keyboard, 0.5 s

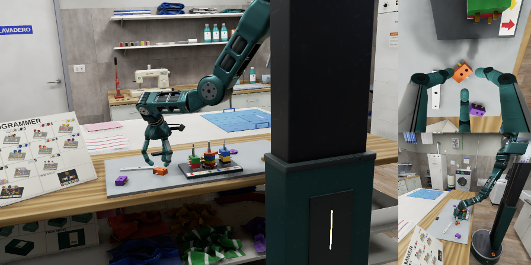R -168 409 1273, 0 100 0, -28 0 -96, 49, tips 0 -33 152, 28 16 153, -28 16 152. Base. Camera 473, -1 23 97, 100 5 0

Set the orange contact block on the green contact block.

> f29 x8 thumb 0 5 0 index -5 -3 0 middle 4 -3 0
